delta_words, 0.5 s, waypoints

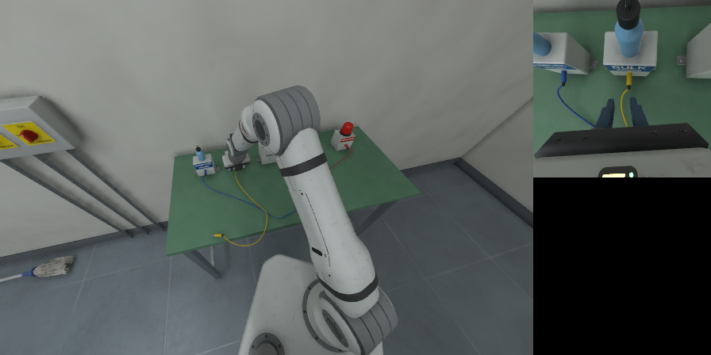R -151 646 568, -20 93 32, 92 7 38, 27. Base. Head 16 52. Camera 735, 0 78 62, 100 0 0

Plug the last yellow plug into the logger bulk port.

R left 24 up 9 near 161 tipaway 2 ccw 35 B500500500 E499500
